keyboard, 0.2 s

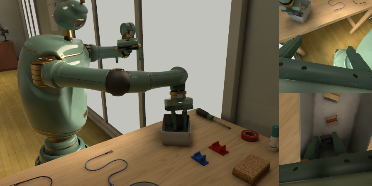R 154 444 829, 3 97 -25, -99 -1 -14, 33. L -65 196 1118, 2 65 -76, -100 7 4, 110. Camera 468, -1 33 95, 100 4 0

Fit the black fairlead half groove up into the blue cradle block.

R> q1 x14
